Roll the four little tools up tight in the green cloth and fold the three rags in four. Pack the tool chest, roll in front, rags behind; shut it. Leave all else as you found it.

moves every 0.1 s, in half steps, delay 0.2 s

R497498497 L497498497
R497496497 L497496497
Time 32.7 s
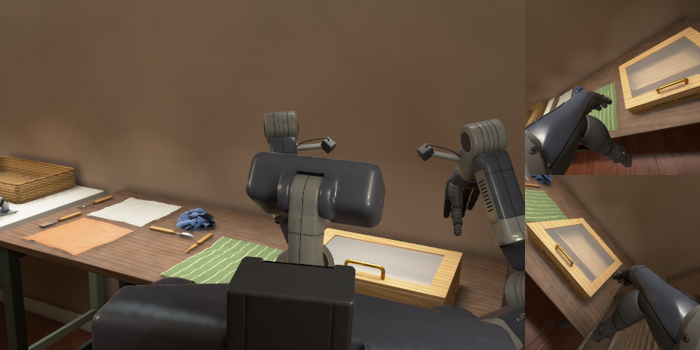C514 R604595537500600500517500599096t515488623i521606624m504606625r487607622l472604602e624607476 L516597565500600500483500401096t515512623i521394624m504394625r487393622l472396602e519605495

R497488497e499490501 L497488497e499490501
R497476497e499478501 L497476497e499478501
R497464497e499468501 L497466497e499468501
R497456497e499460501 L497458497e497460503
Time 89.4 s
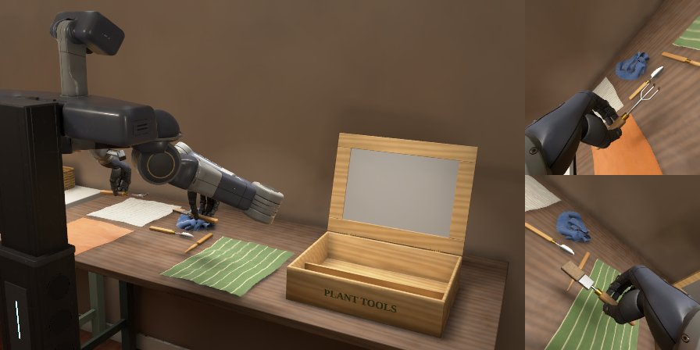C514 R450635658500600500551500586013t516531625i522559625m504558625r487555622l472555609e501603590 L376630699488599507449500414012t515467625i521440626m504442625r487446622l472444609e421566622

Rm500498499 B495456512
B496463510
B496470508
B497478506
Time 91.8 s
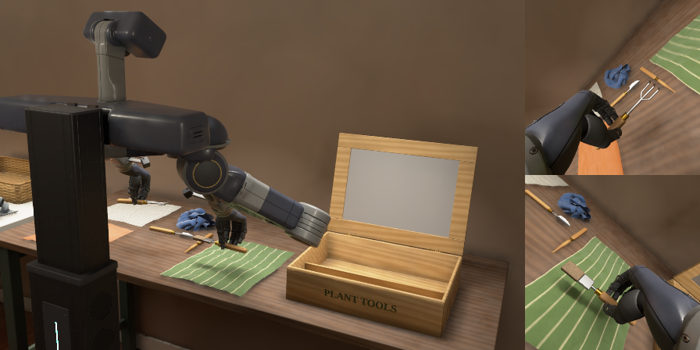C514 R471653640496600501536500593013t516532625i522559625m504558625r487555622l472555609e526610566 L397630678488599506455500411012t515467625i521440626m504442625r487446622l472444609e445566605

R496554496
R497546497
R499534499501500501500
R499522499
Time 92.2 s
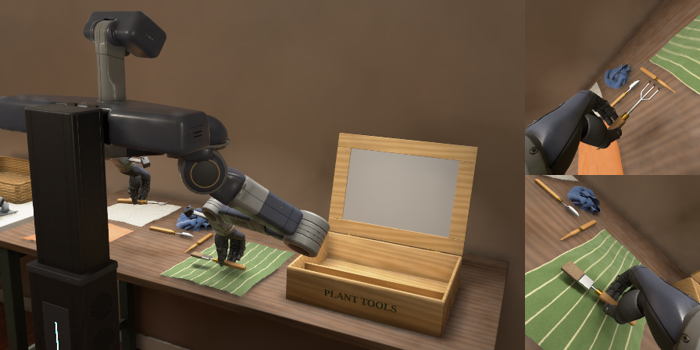C514 R470666639494600502531500595013t516532625i522559625m504558625r487555622l472555609e525613561 L397630678488599506455500411012t515467625i521440626m504442625r487446622l472444609e445566605

R499510499500500500500
hold
R499500499
hold
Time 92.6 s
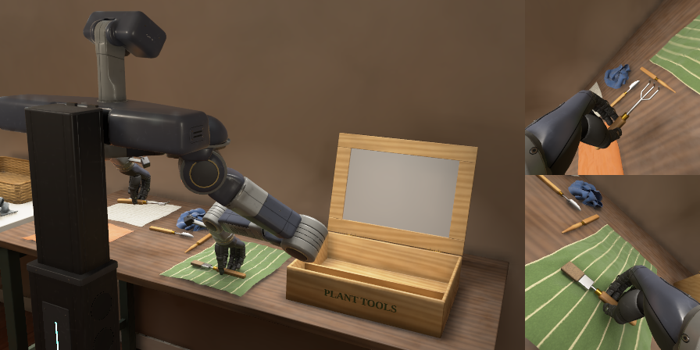C514 R470672639494600502531500595013t515532625i522559626m504558625r487555622l472555609e524615559 L397630678488599506455500411012t515467625i521440626m504442625r487446622l472444609e445566605

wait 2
Rt499509497i499495498m500499500r501498499
Rt499500500i500499500m500499500r500499500
Rt500498500i500502500m500502500r500502500l500502500
Rt500498500i500503500m500503500r500503500l500503500
Rt500497500i500504500m500505500r500504500l500505500
Rt500494500i500508500m500509500r500511500l499510500
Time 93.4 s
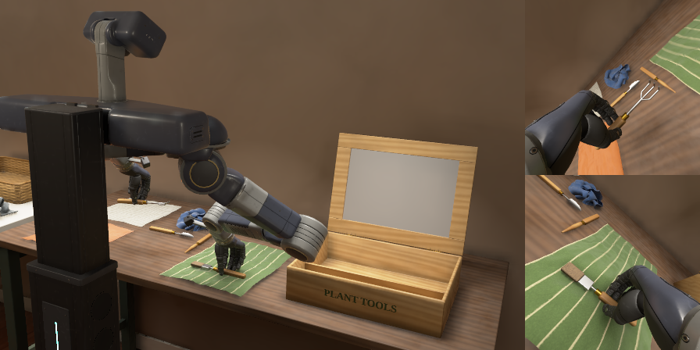C514 R470672638494600502531500595015t515529625i521560626m504558625r487556622l472556609e524615559 L397630678488599506455500411012t515467625i521440626m504442625r487446622l472444609e445566605

Rt500496500r500511500l498513500
Ri500504500r500509500l500509500
Rl501506500
Rl501502500
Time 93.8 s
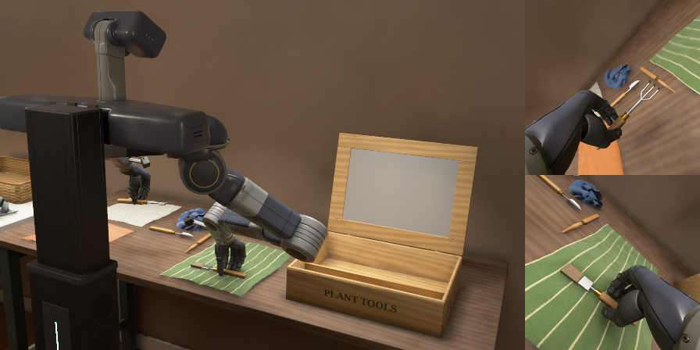C514 R470672638494600502531500595026t515525625i521567626m504566625r487563622l472563609e524615559 L397630678488599506455500411012t515467625i521440626m504442625r487446622l472444609e445566605

hold
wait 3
R497480500t500496500i500504500m500504500r500504500l500504500
R497458500e509486511
R496442502e512478519
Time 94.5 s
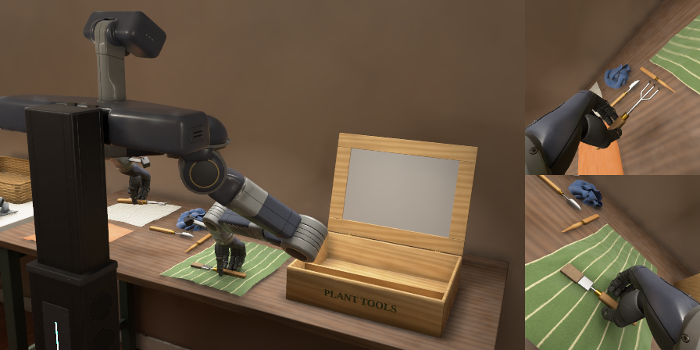C514 R470672638494600502531500595030t515524625i521569626m504569625r487570622l472571609e524615559 L397630678488599506455500411012t515467625i521440626m504442625r487446622l472444609e445566605

R496434504500498500500
R494442519499486499500m500501500
R490456531500474497500
R487470540501466496500
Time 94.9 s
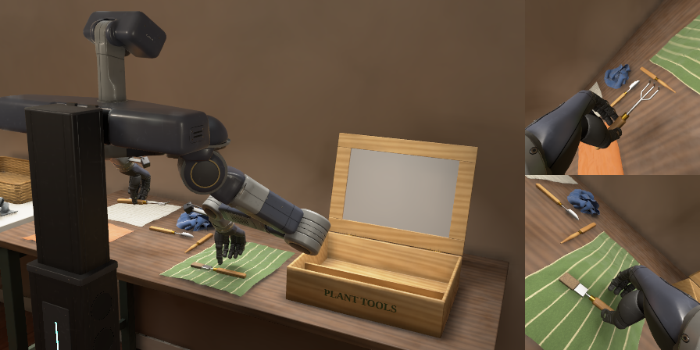C514 R470661639493600502531500595037t515521625i521573626m504572625r487573622l472575609e526611562 L397630678488599506455500411012t515467625i521440626m504442625r487446622l472444609e445566605

R487478543501464496500
R487480546500464497500
R487480546500464497500e507456539
R487478546500466497500e504452542
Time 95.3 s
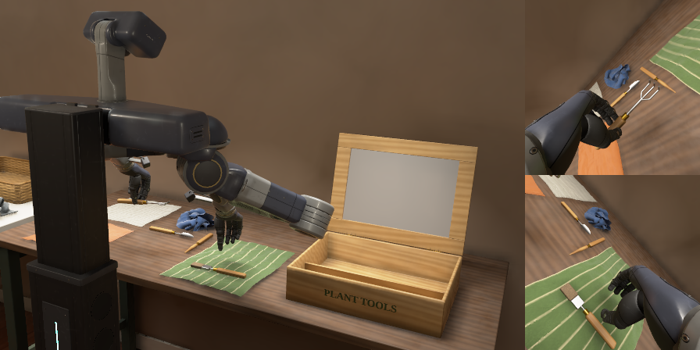C514 R468653647496600501508499600038t515520625i521573626m504573625r487573622l472575609e529604570 L397630678488599506455500411012t515467625i521440626m504442625r487446622l472444609e445566605

R487478546501466496500e500456541
R486480544501464496500e496460540 Lt498482494i499508497m500507497r501502499
R485484546500464497500e493464540
R483488547501464499500e487474540
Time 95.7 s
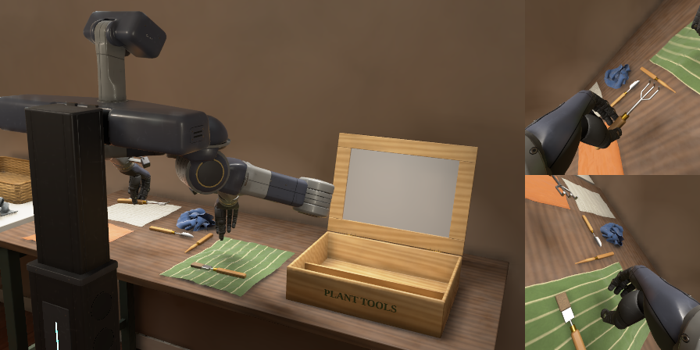C514 R466649658499600500481500598038t515520625i521573626m504573625r487574622l472575609e530594579 L397630678488599506455500411012t515467625i521440626m504442625r487446622l472444609e445566605

R477496547501464499500e480486542 Lt499482494r500501500
R473504549501466499500e474500542
R470510549500466500500e468506546
R468516549500464500500
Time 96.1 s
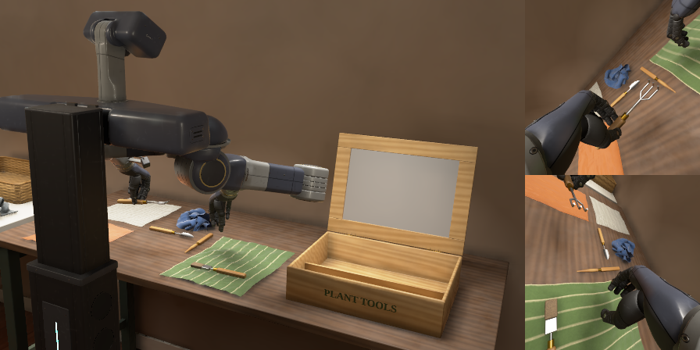C514 R463647668500600499455501589038t515520625i521573626m504573625r487574622l472575609e527588588 L397630678488599506455500411012t515467625i521440625m504441625r488446621l472444609e445566605

R469516551501464501500
R469514551501464501500
R470514549501464499500
R469516551501464499500
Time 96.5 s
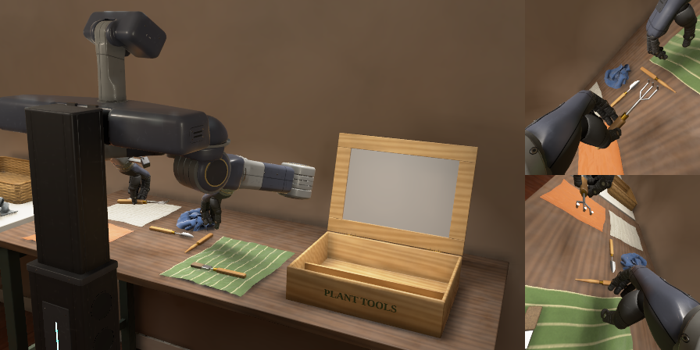C514 R457649678500600499436501577038t515520625i521573626m504573625r487574622l472575609e519590598 L397630678488599506455500411012t515467625i520440625m504441625r488447621l472444609e445566604

R470516549501464499500
R472514545501468499500
R477510539500472500500
R484508529501478501500
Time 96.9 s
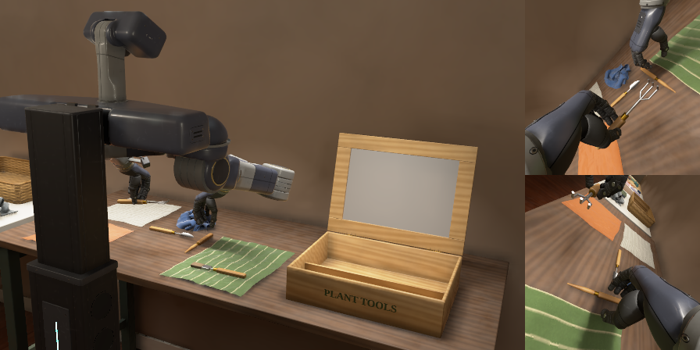C514 R450653691500600499416501554038t515520625i521573626m504573625r487574622l472575609e504594610 L397630678488599506455500411012t515467625i520440625m504441625r488447621l472444609e445566604

R489504517503486500500
R496502507501494499500
R499498501
R500498497 Lt500482494
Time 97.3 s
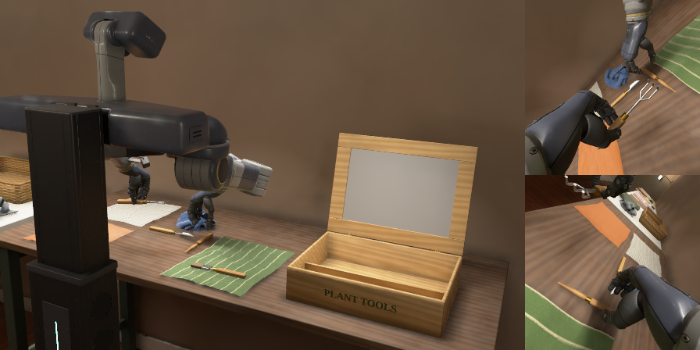C514 R446656698500600500408500539038t515520625i521573626m504573625r487574622l472575609e491594617 L396631678488599506455500411012t515467625i520440625m504441625r488447621l472444609e445566604

hold
R500502497t500503500i500497500m500497500r500497500l500497500
R500508497t500506499i500496499m500499499
R500518497t500503500i500498500m500497500
